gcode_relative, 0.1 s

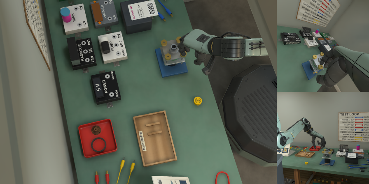R 508 -270 177, 0 -1 -100, 17 -98 1, 38, tips 19 28 148, 31 85 150, 8 85 149, -13 48 80. Base. Camera 1047 186 1591, -20 -29 -94, -84 54 1

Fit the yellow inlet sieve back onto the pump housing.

G91 G1 X4.7 Y19.1 Z-9.7 A0.1 B0.1 C0.2 S38.4
